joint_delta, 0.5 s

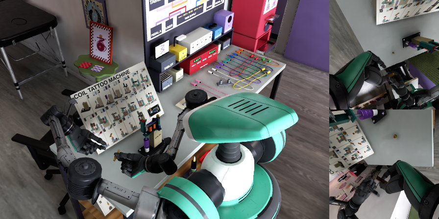R joints 89 10 -98 123 17 -93 -96, 421 128 1071, 89 43 17, 23 -10 -97, 0, tips 15 36 124, 16 57 125, 6 45 63, -10 43 56, -22 42 51. L joints 106 28 -105 50 137 -109 47, 491 142 1093, -86 -44 -26, -31 4 95, 11, tips 15 -28 124, 15 -65 126, 7 -43 74, -10 -41 66, -21 -39 60. Torso joints 279. Base. Camera -223 566 1950, 51 -56 -65, -74 -67 0

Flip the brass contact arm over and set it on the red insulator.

R496495604492642421494501t502517494i503484493m500500501r500500500l500500500 L500501500501500500500499t500500500i500499499m500500499r500500500l500500500 B500500500
